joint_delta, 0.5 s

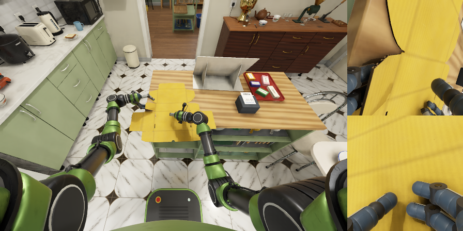R joints -11 6 98 55 -62 85, 621 -15 23, 58 28 -77, 1 -94 -34, 12, tips 0 -17 146, 12 16 146, -12 8 142. L joints 16 37 46 92 -88 83, 716 173 48, 25 -74 -63, 19 -60 78, 58, tips 0 38 146, 12 -37 147, -12 -37 146. Torso joints 590. Base. Head 0 54. Camera 104 0 746, 58 0 -81, 0 -100 0

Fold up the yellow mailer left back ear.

R496499482509509491512i500499500m500525510 L477474632417503581499t500500500i500500500m500503500 T499 B500500500
